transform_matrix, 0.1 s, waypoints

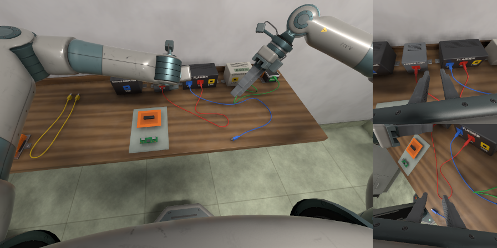R 536 -244 160, -15 52 -84, 54 -67 -51, 42. L 669 -15 126, 70 -8 -71, 1 -99 12, 30. Base. Camera 128 -10 567, 57 -6 -82, -10 -100 0
right matrix: 0.830 0.538 -0.146 0.536 0.526 -0.670 0.523 -0.244 0.183 -0.511 -0.840 0.160; gripper: 0.042
left matrix: 0.713 0.007 0.702 0.669 0.087 -0.993 -0.078 -0.015 0.696 0.116 -0.708 0.126; gripper: 0.030
base: 0.000 0.000 0.000

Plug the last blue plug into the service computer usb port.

right matrix: 0.614 0.753 -0.236 0.519 0.775 -0.520 0.358 -0.241 0.147 -0.402 -0.904 0.153
left matrix: 0.709 0.015 0.706 0.649 0.178 -0.971 -0.158 0.062 0.683 0.237 -0.691 0.129
